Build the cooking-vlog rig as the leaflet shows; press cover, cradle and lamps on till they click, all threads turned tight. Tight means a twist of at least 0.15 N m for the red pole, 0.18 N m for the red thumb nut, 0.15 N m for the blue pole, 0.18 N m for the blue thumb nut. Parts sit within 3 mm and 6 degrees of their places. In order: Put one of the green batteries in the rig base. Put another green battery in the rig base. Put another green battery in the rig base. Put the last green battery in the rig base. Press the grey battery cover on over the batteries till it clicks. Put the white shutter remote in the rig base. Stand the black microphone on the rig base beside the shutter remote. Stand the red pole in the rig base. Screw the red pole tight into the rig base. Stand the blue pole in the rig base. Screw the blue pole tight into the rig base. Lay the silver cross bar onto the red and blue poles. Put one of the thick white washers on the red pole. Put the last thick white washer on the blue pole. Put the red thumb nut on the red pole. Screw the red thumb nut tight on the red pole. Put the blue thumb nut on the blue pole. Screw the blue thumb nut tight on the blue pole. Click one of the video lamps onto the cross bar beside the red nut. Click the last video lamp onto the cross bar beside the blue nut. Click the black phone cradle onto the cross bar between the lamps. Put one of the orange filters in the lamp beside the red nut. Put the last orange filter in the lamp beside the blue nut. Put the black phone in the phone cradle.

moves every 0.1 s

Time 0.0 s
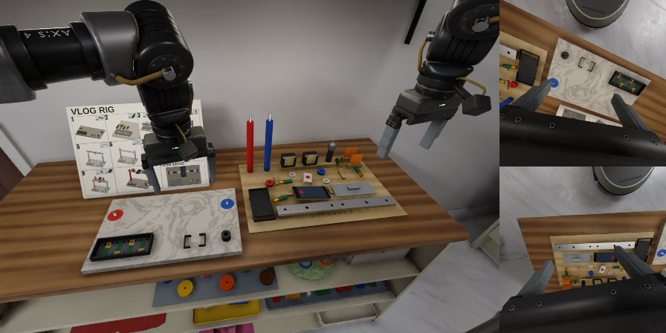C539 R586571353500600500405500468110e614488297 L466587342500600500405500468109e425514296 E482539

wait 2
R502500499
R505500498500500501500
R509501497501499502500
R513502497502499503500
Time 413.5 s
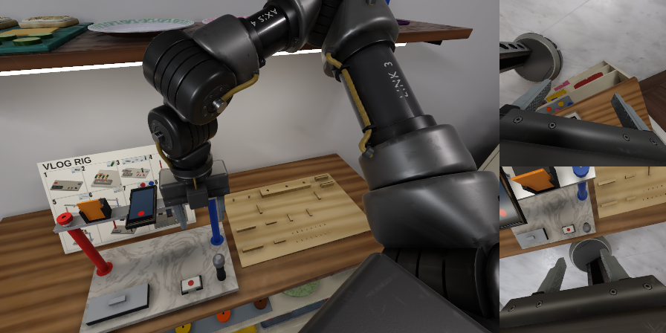C539 R478593322499600501595500530063e530501349 L374598223500600500409500541109e364521164 E462538

hold
R501500499
hold
hold
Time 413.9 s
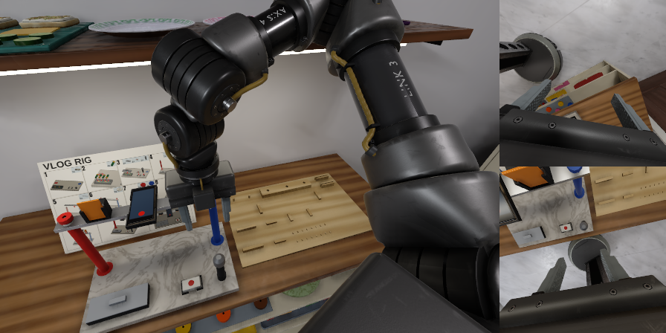C539 R480592322500600501595500530063e532501349 L374598223500600500409500541109e364521164 E462538

hold
hold
hold
hold
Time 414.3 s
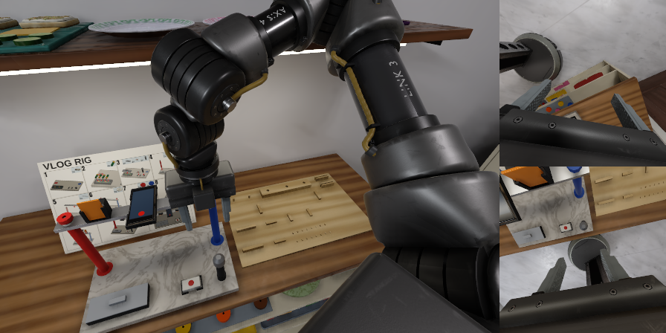C539 R480592322500600501595500530063e532501349 L374598223500600500409500541109e364521164 E462538

hold
hold
hold
hold
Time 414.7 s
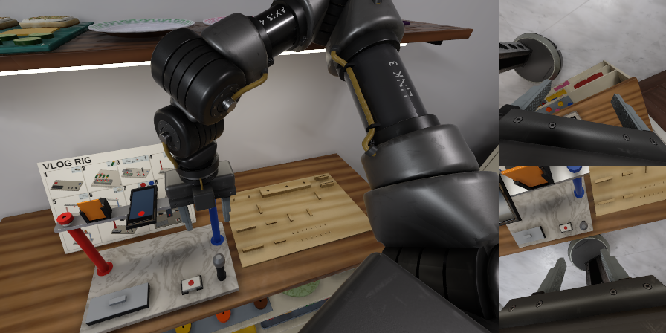C539 R480592322500600501595500530063e532501349 L374598223500600500409500541109e364521164 E462538

done
